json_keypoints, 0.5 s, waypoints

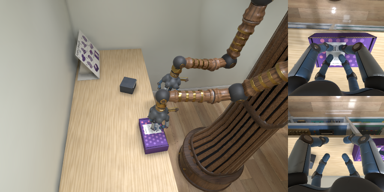R 536 -179 161, 17 0 -99, 69 71 12, 69, tips 0 -44 179, 45 0 179, 0 45 179, -45 0 179. L 640 45 104, 0 0 -100, -74 67 0, 31, tips 0 25 179, 25 0 179, 1 -26 179, -25 0 179. Base. Camera 873 691 1107, -13 -67 -73, -99 15 5
{"right": {"points": [515.9, -179.0, 278.9, 505.3, -210.6, 155.2, 567.4, -147.1, 166.0], "thumb": [0.0, -44.4, 179.2], "index": [44.7, 0.1, 178.9], "middle": [-0.4, 44.6, 179.2], "ring": [-44.9, -0.4, 178.9]}, "left": {"points": [640.0, 44.4, 223.7, 621.5, 61.9, 103.7, 659.3, 27.3, 103.8], "thumb": [0.0, 25.2, 178.9], "index": [25.0, 0.1, 178.9], "middle": [0.7, -25.6, 179.4], "ring": [-25.2, 0.2, 179.4]}, "base": [0.0, 0.0, 0.000]}

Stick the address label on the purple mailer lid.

{"right": {"points": [514.9, -178.7, 279.0, 504.5, -210.2, 155.4, 566.5, -146.8, 166.2], "thumb": [0.0, -44.5, 179.2], "index": [44.8, 0.0, 178.9], "middle": [-0.4, 44.7, 179.1], "ring": [-45.0, -0.4, 178.9]}, "left": {"points": [603.9, 123.2, 251.3, 577.3, 153.2, 129.6, 643.1, 92.9, 133.2], "thumb": [0.0, 44.0, 178.9], "index": [44.3, 0.1, 178.8], "middle": [0.0, -44.7, 178.7], "ring": [-44.3, 0.2, 178.7]}}
